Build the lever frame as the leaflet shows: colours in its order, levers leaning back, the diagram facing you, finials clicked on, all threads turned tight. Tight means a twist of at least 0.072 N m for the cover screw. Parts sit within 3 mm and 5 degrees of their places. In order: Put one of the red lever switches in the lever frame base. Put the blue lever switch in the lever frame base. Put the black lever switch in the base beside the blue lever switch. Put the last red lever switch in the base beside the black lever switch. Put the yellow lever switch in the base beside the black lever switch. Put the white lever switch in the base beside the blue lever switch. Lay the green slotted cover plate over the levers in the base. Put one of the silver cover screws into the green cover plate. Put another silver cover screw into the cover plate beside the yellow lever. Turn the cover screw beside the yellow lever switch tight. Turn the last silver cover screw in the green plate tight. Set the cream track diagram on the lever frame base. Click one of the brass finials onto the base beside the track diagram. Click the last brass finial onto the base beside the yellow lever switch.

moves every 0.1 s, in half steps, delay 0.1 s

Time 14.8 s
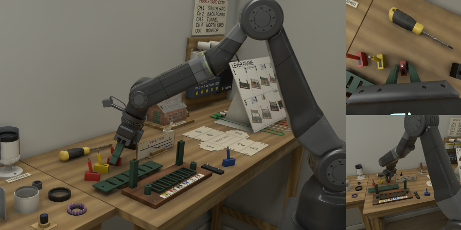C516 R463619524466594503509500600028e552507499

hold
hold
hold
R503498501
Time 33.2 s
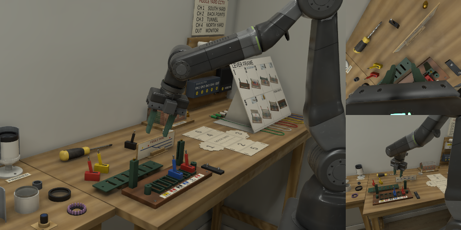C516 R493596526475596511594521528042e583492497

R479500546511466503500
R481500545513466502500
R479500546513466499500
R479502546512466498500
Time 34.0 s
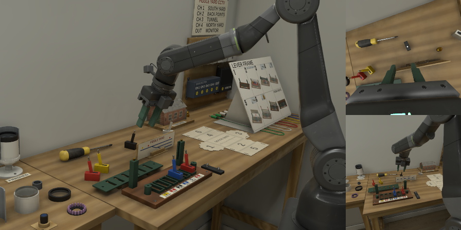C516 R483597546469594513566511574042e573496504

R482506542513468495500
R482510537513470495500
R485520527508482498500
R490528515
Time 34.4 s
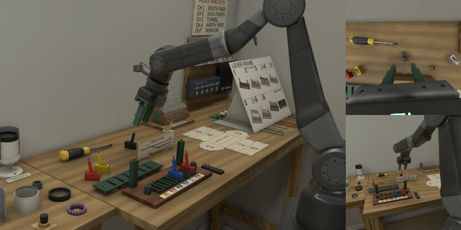C516 R479599556469594515547501588042e568499508

R492522507
R496512502
hold
R502500499
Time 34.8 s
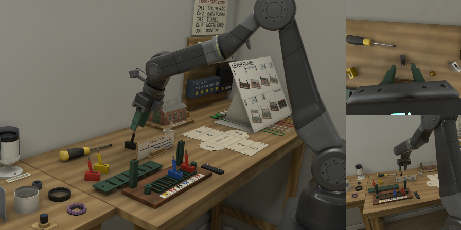C516 R476604558469594515544500590042e564501510

hold
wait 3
R501498497
hold
hold
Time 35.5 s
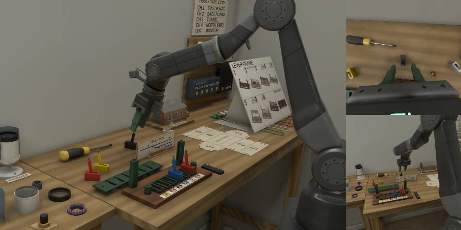C516 R476604558469594515545501590042e564501510

hold
R497514499502498499500
R492532502502496499500
R487546505500496500500
R485550506
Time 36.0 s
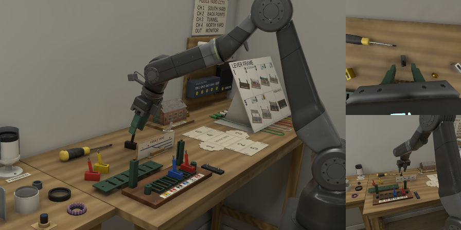C516 R475607558469594515543500590042e561503511

R489544504
R490534503
R495522503
R496512502
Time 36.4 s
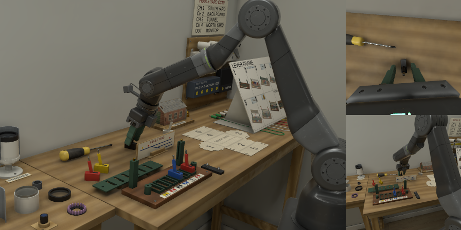C516 R472617559469594515542500591042e555507513

hold
hold
R502498499500500500460
R502498499500500500460
R502498499500500500460
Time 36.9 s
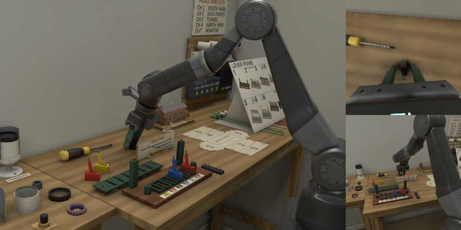C516 R471619560469594515542500591042e553508513

hold
R502498499500500500475
hold
hold
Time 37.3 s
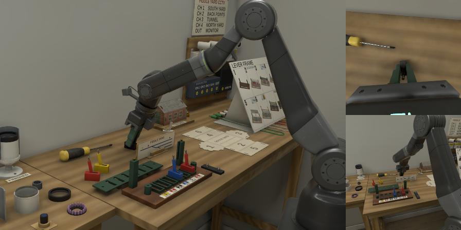C516 R471619559469594515542500591015e553508513

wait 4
R506480499
R508460498502496499500
R507446496505482497500
R504444495509468495500
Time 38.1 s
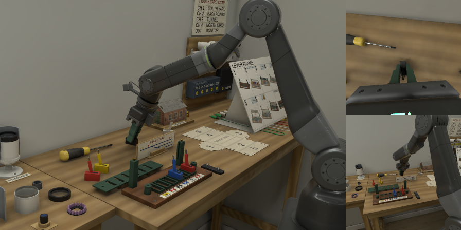C516 R472613559469594515540499592015e556506512

R504448495511462496500
R505454493511460496500
R507460487511460494500
R507464484512460493500
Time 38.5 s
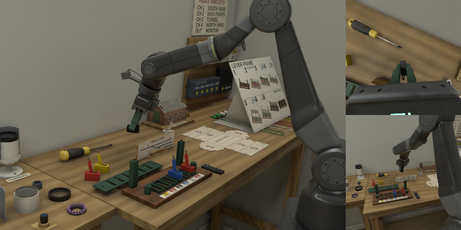C516 R473603558469594513511490599015e561502511

R510468481513460495500
R511472478511460496500
R513476474511462496500
R516480471511462496500
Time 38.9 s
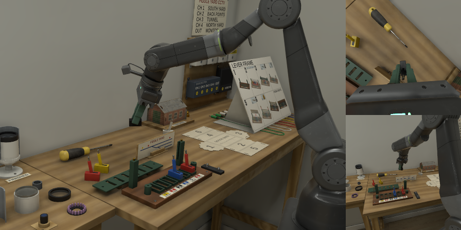C516 R475596553468594512480481596015e566500508

R517484465511460496500
R518486463511460496500
R519490460511460496500
R520492457511460496500
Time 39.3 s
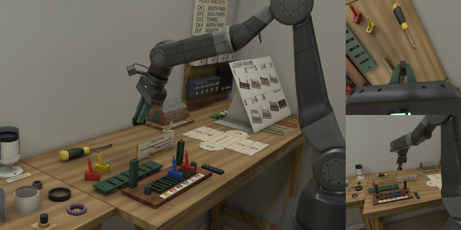C516 R478593546468594511452474584015e571497504

R522496456511460494500
R523496455510460492500
R522496453510460492500
R523498455510460492500
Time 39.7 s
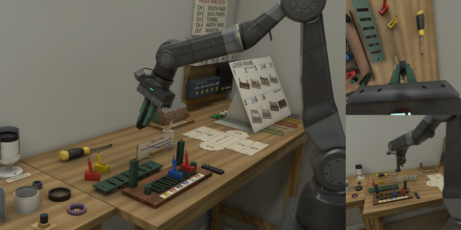C516 R483592536469595509427471562015e577494501

R523498455509460491500
R523500455508460489500
R523500455505460488500
R523500455502460487500
